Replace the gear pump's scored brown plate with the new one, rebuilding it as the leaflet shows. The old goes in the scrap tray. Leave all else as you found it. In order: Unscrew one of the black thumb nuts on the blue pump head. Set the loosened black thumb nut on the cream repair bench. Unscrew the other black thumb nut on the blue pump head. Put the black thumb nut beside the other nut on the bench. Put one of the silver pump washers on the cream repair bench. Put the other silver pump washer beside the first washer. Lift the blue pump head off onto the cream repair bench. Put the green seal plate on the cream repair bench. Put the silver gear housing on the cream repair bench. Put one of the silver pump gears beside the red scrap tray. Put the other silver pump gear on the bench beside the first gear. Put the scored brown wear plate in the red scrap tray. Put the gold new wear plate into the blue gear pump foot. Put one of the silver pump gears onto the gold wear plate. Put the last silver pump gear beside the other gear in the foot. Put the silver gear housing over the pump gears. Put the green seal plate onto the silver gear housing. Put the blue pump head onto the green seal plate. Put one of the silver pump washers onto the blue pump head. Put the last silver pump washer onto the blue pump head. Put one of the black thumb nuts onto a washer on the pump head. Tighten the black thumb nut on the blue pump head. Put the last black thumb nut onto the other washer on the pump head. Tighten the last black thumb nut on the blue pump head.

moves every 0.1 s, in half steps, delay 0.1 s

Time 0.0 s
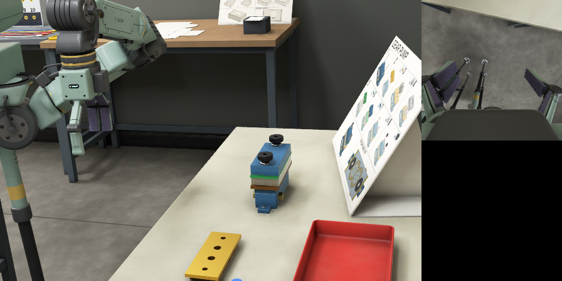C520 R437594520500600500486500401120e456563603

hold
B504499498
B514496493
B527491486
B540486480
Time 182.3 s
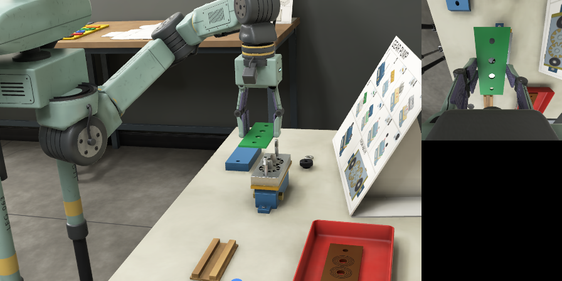C520 R521601541499600500595501470055e476564617

R515526494
hold
R500502500
hold
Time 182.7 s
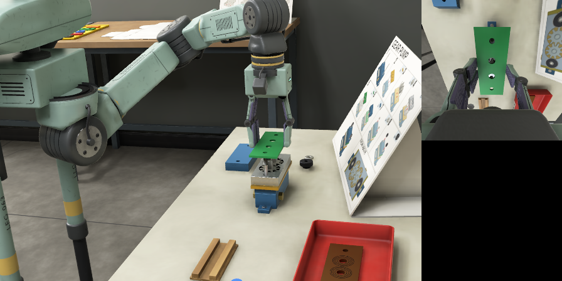C520 R524605540500600500595500470055e479566615

hold
R502502501
R502504501
R500508500
R500510500
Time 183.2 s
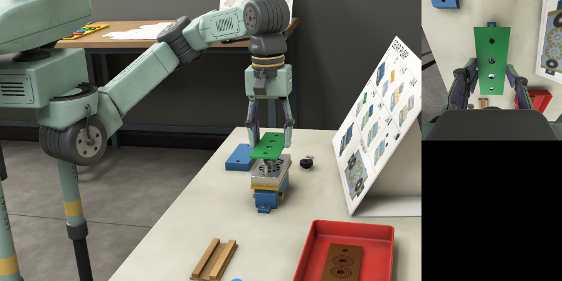C520 R524606540500600500595500470055e479567615

R500512500
R500510500
R500510500
R500510500
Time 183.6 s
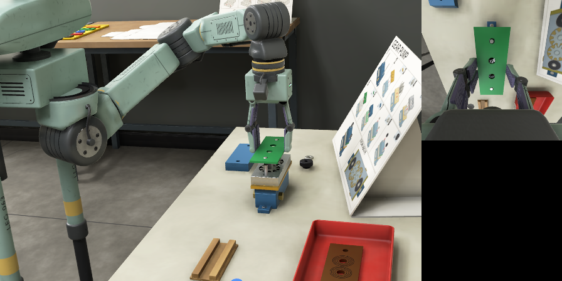C520 R524608540500600500595500470055e479568616

R499512502
R499512502
R500512500
R500510500
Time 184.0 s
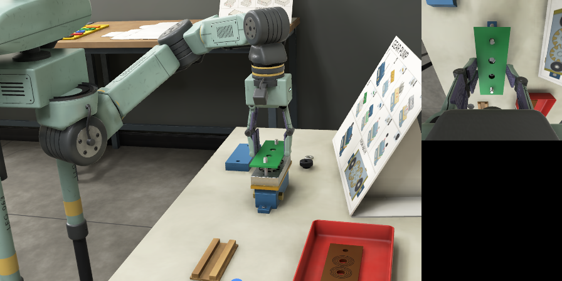C520 R524610540500600500595500470055e479569616

R500510500
R500510500
R500512500
R500512500
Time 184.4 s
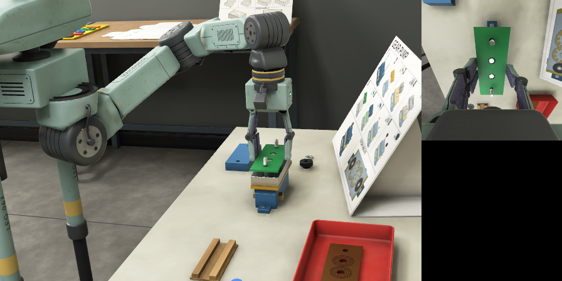C520 R524613540500600500595500470055e480570617

R500510500
R500510500
R500510500
R500510500
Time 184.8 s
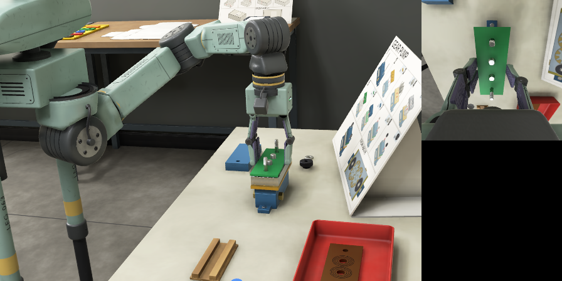C520 R524615540500600500595500470055e480571617

R500506500
hold
hold
R500500500
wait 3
R500500500500500500511
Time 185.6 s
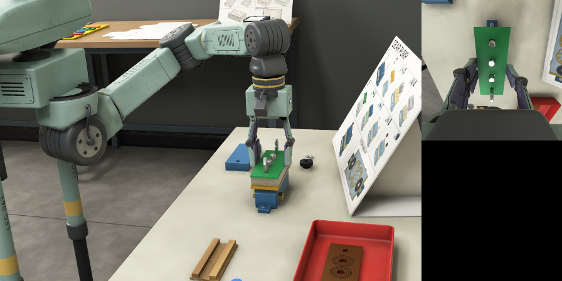C520 R524616540500600500595500470055e480571617

hold
hold
hold
R500494500
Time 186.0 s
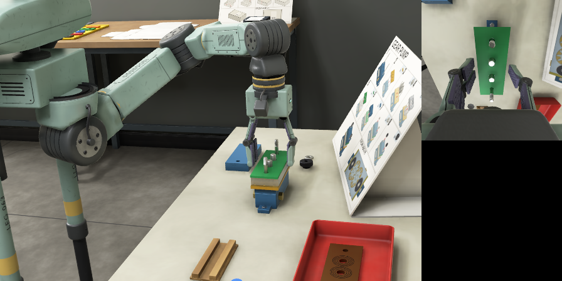C520 R524616540500600500595500470066e480571617

R500476500
R500450503500500500504
R498424509
R493422527
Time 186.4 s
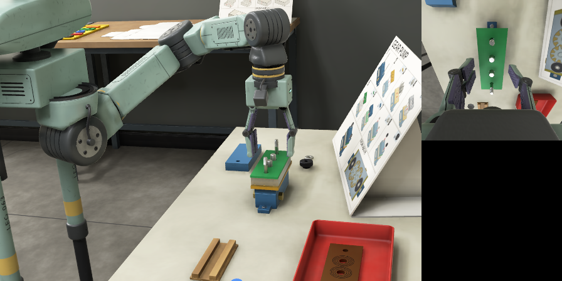C520 R524607541500600500595500470070e479567616

R483450562
R478480593
R473496607
R473500607
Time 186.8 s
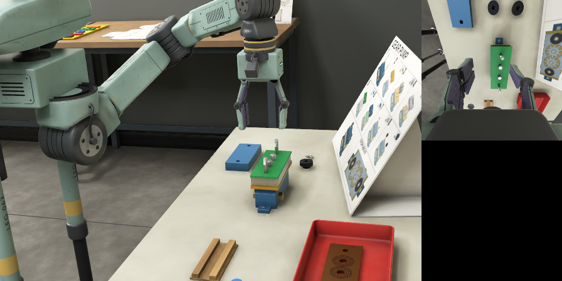C520 R521600555500600500595500470070e472567622

R474502605
R475504604e415502547
R475512601e411494539
R475524594e419504535
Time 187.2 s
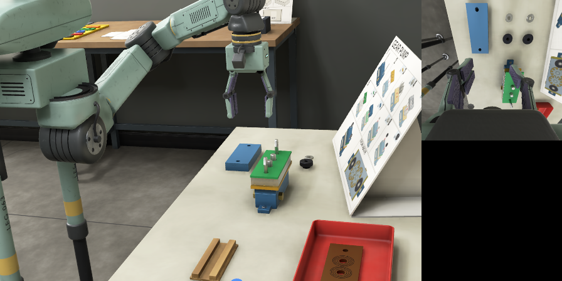C520 R516600577500600499595500470070e457571634

R482546574e431510529
R489564552e449514522
R493576527e471526519
R497578510
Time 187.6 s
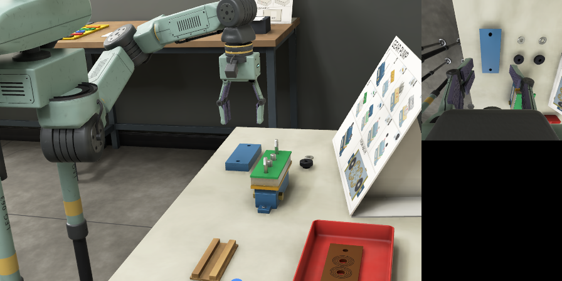C520 R512610591500600500595500470070e442573641

R499566504
R500546500
R498522499
hold
